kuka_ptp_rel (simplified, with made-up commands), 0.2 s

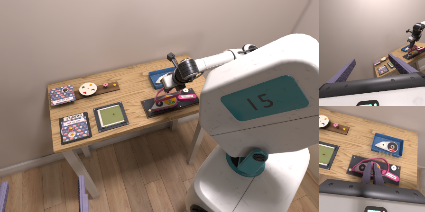R joints 100 46 -85 116 -108 98 89, 505 -220 910, 45 -18 -88, -37 -93 0, 9. L joints 10 63 67 120 -68 85 -20, 350 382 1202, 84 -53 -10, -53 -78 -33, 128. Torso joints 229. Base. Camera 89 349 1667, 39 -48 -78, -75 -67 4

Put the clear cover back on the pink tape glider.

R: PTP_REL {A1 -1.18, A2 -3.81, A3 -0.95, A4 -1.07, A5 -1.14, A6 1.48, A7 6.32}
R: GRIP(0.0)
L: PTP_REL {A1 0.00, A2 0.06, A3 -0.04, A4 0.05, A5 -0.01, A6 -0.07, A7 0.06}
